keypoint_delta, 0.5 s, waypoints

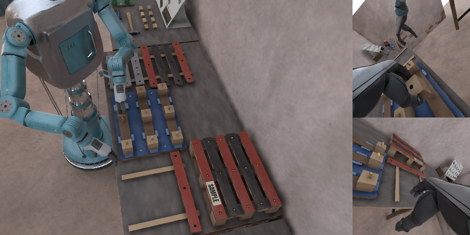R -258 1098 636, 0 100 0, 94 0 -35, 82, tips 15 -2 125, 21 95 126, 4 95 126. L -225 1096 931, 0 100 0, -23 0 97, 45, tips 15 -15 124, 21 -74 125, 5 -75 126. Base. Camera 1245, 4 78 63, 100 -5 0

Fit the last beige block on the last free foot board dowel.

R500500500496500502504500498t500500500i500500500m500500500 L500524498504499488497500518t501482497i500511498m500507498 B500500500
